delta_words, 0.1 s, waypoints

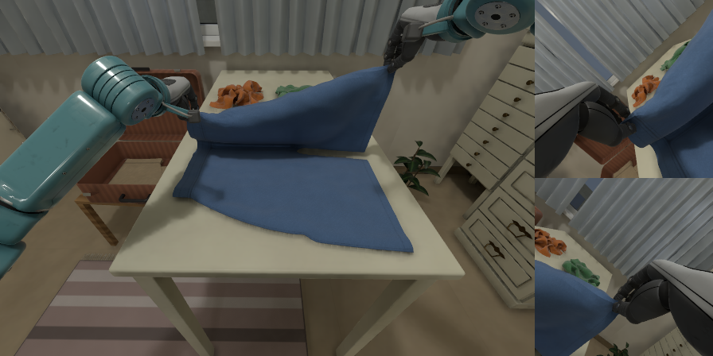R 255 124 493, 1 88 47, 1 -47 88, 0, tips 17 43 123, 22 56 126, 4 51 123. L -182 236 493, 0 89 46, -2 46 -89, 0, tips 19 -43 122, 24 -60 126, 3 -56 124. Base. Head -5 41. Camera 1147, 0 66 76, 100 0 0

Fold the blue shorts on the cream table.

R left 5 away 30 cw 1t503533481i497474487m501492495 L left 5 away 30 cw 1 open 1t501468482i496525488m501510495 B471504497 E500498
